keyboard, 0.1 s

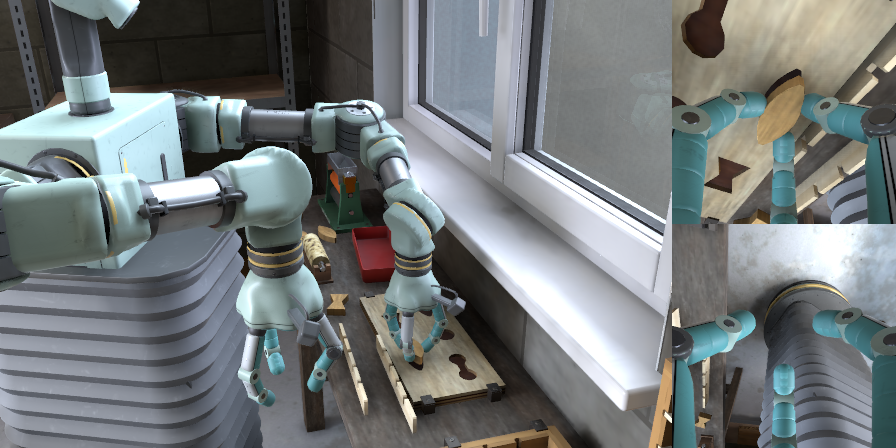R -78 472 633, 0 100 0, -99 0 11, 49, tips 0 -33 147, 28 16 147, -28 16 147. L 103 646 945, -1 100 0, -29 0 -96, 28, tips 0 22 146, 20 -12 146, -19 -11 146. Base. Camera 1472, -2 40 92, 100 4 0

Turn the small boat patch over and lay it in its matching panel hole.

L> f1 x15
